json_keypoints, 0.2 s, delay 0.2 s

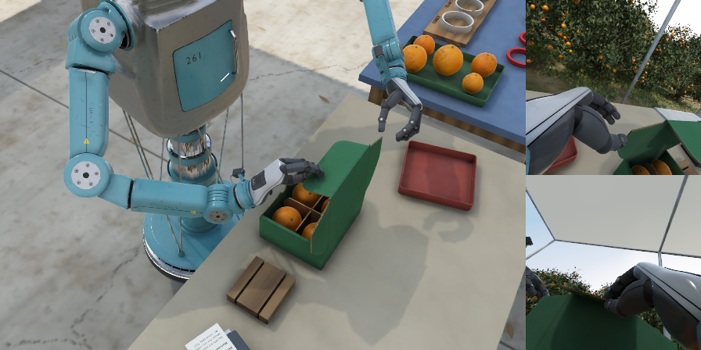R 560 -89 1036, 64 75 -16, 22 2 97, 0, tips 14 42 124, 23 53 125, 9 60 128. L 600 155 1021, 14 -89 -42, -99 -15 0, 29, tips 15 -25 124, 23 -69 126, 7 -69 126. Base. Camera 937 -667 1812, -44 49 -75, 74 68 1
{"right": {"points": [483.9, -179.8, 1055.5, 558.1, -89.5, 1026.5, 562.6, -89.1, 1046.0], "thumb": [13.9, 42.1, 123.8], "index": [22.8, 53.1, 124.6], "middle": [9.2, 59.6, 127.7]}, "left": {"points": [583.5, 262.0, 1071.4, 576.1, 150.8, 1020.5, 624.5, 158.4, 1020.6], "thumb": [14.8, -24.8, 123.9], "index": [23.3, -68.6, 125.6], "middle": [6.5, -69.0, 125.6]}, "base": [0.0, 0.0, 0.000]}

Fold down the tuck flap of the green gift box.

{"right": {"points": [486.1, -181.2, 1050.5, 559.5, -91.7, 1017.3, 564.6, -90.9, 1036.6], "thumb": [15.2, 45.1, 122.8], "index": [22.9, 52.7, 124.2], "middle": [8.2, 56.9, 126.9]}, "left": {"points": [584.4, 262.1, 1070.9, 576.8, 150.9, 1020.0, 625.5, 158.5, 1020.1], "thumb": [14.7, -24.5, 124.0], "index": [23.3, -68.8, 125.6], "middle": [6.5, -69.4, 125.4]}}
